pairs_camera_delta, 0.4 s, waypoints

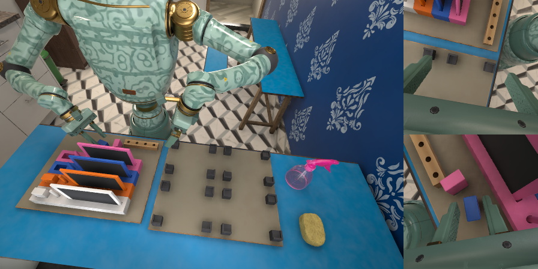R -424 19 761, 46 69 56, -37 72 -59, 35. L -101 -16 629, -47 51 72, 9 -78 62, 110. Base. Camera 724, 7 -61 -79

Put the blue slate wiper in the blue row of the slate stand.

R: position x=-2 y=+17 z=+24 rotation rx=+0.2 ry=+0.1 rz=+0.2 | L: position x=+0 y=+0 z=+0 | base forward=+0 left=+0 turn_left=+0.0
